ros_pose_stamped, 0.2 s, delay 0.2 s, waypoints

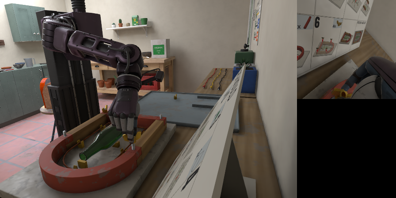R 641 -365 100, 1 -1 -100, 42 -91 1, 4, tips 13 28 105, 13 51 105, 6 38 52, -9 35 47, -18 35 43. Base. Camera 919 -683 321, -55 78 -29, 83 56 -6
pose: {position: {x: 0.6406, y: -0.3648, z: 0.1002}, orientation: {x: 0.976, y: 0.216, z: 0.006, w: 0.006}}
gripper: {position: 0.0039}
thumb: {thumb_x: 0.0126, thumb_y: 0.0280, thumb_z: 0.1045}
index: {index_x: 0.0130, index_y: 0.0513, index_z: 0.1049}
middle: {middle_x: 0.0057, middle_y: 0.0378, middle_z: 0.0524}
ring: {ring_x: -0.0085, ring_y: 0.0353, ring_z: 0.0470}
little: {little_x: -0.0182, little_y: 0.0348, little_z: 0.0426}
base: {forward: 0.0000, left: 0.0000, turn_left: 0.000}

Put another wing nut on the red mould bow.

pose: {position: {x: 0.6408, y: -0.3652, z: 0.0942}, orientation: {x: 0.976, y: 0.216, z: 0.006, w: 0.006}}
gripper: {position: 0.0000}
thumb: {thumb_x: 0.0138, thumb_y: 0.0407, thumb_z: 0.1007}
index: {index_x: 0.0150, index_y: 0.0382, index_z: 0.1004}
ring: {ring_x: -0.0087, ring_y: 0.0350, ring_z: 0.0472}
little: {little_x: -0.0179, little_y: 0.0348, little_z: 0.0426}
base: {forward: -0.0001, left: 0.0001, turn_left: 0.000}
